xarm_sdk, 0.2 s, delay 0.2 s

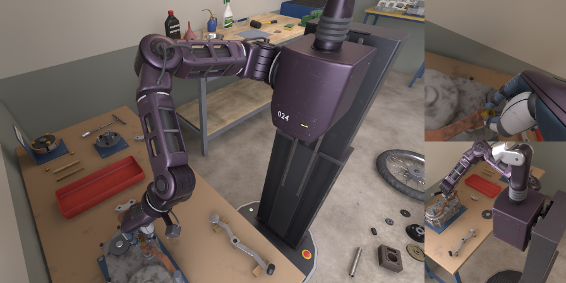R 569 -91 971, 3 4 -100, 79 -61 -1, 1, tips 11 29 104, 18 49 106, 5 37 55, -8 34 49, -18 33 44. Base. Camera 614 199 1490, -52 -54 -66, -72 70 -1
arm.set_servo_cartesian([568.7, -90.9, 970.6, -179.7, -2.8, 52.4])
arm.set_gripper_position(8)
arm.move_thumb(11.2, 29.3, 104.3)
arm.move_index(17.7, 48.5, 106.3)
arm.move_middle(5.1, 36.9, 55.1)
arm.move_ring(-8.0, 33.5, 48.9)
arm.move_little(-17.6, 32.9, 44.4)
base.move(0.0, 0.0, 0.0)

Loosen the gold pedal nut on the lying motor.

arm.set_servo_cartesian([569.6, -90.9, 970.4, -179.8, -3.2, 104.5])
arm.set_gripper_position(0)
arm.move_thumb(15.9, 44.3, 99.2)
arm.move_index(16.6, 32.4, 99.8)
arm.move_middle(5.0, 37.4, 53.2)
arm.move_ring(-8.1, 34.6, 48.2)
arm.move_little(-17.5, 34.0, 43.7)
base.move(0.1, 0.1, 0.0)
